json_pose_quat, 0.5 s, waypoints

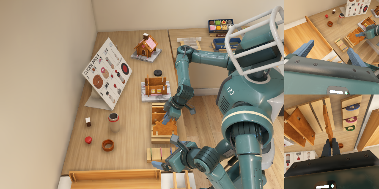R 392 73 159, 41 12 -91, -27 96 1, 7. L 318 375 318, 65 -40 -65, -51 -86 2, 110. Base. Camera 217 917 1092, 24 -71 -66, -96 -29 -4
{"right": {"position": [0.392, 0.073, 0.159], "rotation": [0.215, -0.131, 0.967, 0.033], "gripper": 0.007}, "left": {"position": [0.318, 0.375, 0.318], "rotation": [0.119, 0.877, -0.235, 0.402], "gripper": 0.110}, "base": [0.000, 0.000, 0.000]}

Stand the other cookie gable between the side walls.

{"right": {"position": [0.409, 0.000, 0.239], "rotation": [0.189, 0.012, 0.982, 0.010], "gripper": 0.008}}
